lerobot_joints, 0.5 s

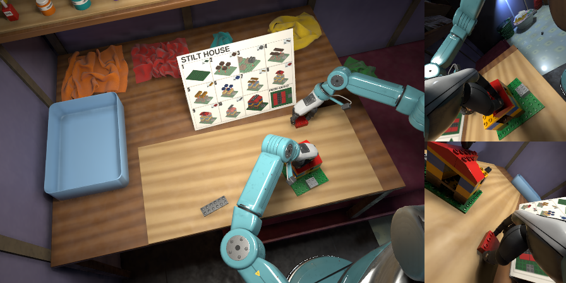R joints 78 51 -72 69 107 -60 -56, 597 -305 810, 0 0 -100, 46 89 0, 27, tips 14 17 124, 15 73 125, 6 45 63. L joints 89 1 -77 73 97 -68 -40, 465 -129 892, 0 -1 -100, 29 96 -1, 0, tips 18 -41 122, 17 -52 123, 7 -44 69. Torso joints 220. Base. Camera 318 313 1851, 38 -27 -89, -67 -74 -7
{"right_j1.pos": 78.2, "right_j2.pos": 50.8, "right_j3.pos": -72.1, "right_j4.pos": 68.9, "right_j5.pos": 106.6, "right_j6.pos": -60.1, "right_j7.pos": -56.1, "right_grip.pos": 28, "right_thumb_x.pos": 14.1, "right_thumb_y.pos": 16.7, "right_thumb_z.pos": 124.2, "right_index_x.pos": 14.9, "right_index_y.pos": 72.9, "right_index_z.pos": 125.2, "right_middle_x.pos": 6.3, "right_middle_y.pos": 45.1, "right_middle_z.pos": 62.5, "left_j1.pos": 88.7, "left_j2.pos": 1.0, "left_j3.pos": -77.2, "left_j4.pos": 73.4, "left_j5.pos": 96.9, "left_j6.pos": -67.9, "left_j7.pos": -39.9, "left_grip.pos": 0, "left_thumb_x.pos": 17.7, "left_thumb_y.pos": -41.3, "left_thumb_z.pos": 121.7, "left_index_x.pos": 17.0, "left_index_y.pos": -51.7, "left_index_z.pos": 123.0, "left_middle_x.pos": 6.6, "left_middle_y.pos": -43.9, "left_middle_z.pos": 68.7, "t1.pos": 219.6, "forward.pos": 0.0, "left.pos": 0.0, "turn_left.pos": 0.0}

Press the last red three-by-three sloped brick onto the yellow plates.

{"right_j1.pos": 80.8, "right_j2.pos": 52.5, "right_j3.pos": -72.0, "right_j4.pos": 74.3, "right_j5.pos": 105.4, "right_j6.pos": -61.8, "right_j7.pos": -51.3, "right_grip.pos": 12, "right_thumb_x.pos": 19.3, "right_thumb_y.pos": 59.8, "right_thumb_z.pos": 109.2, "right_index_x.pos": 21.0, "right_index_y.pos": 33.3, "right_index_z.pos": 108.9, "right_middle_x.pos": 6.3, "right_middle_y.pos": 45.2, "right_middle_z.pos": 62.4, "left_j1.pos": 90.5, "left_j2.pos": 1.4, "left_j3.pos": -77.8, "left_j4.pos": 74.3, "left_j5.pos": 98.3, "left_j6.pos": -68.1, "left_j7.pos": -38.8, "left_grip.pos": 0, "left_thumb_x.pos": 15.6, "left_thumb_y.pos": -39.3, "left_thumb_z.pos": 122.8, "left_index_x.pos": 16.0, "left_index_y.pos": -55.3, "left_index_z.pos": 124.5, "left_middle_x.pos": 6.6, "left_middle_y.pos": -43.9, "left_middle_z.pos": 64.8, "t1.pos": 218.5, "forward.pos": 0.1, "left.pos": -0.1, "turn_left.pos": 0.0}
